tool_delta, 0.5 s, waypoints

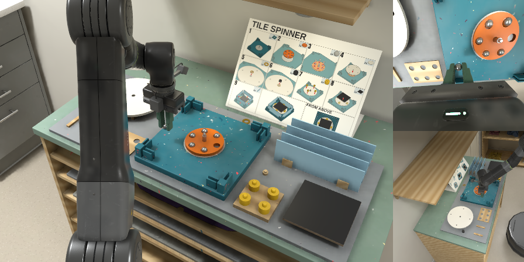R -100 789 958, -1 100 0, 85 0 -53, 17. Base. Camera 888, -1 65 76, 100 1 0

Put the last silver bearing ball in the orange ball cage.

R540615501500499499483 B500500500
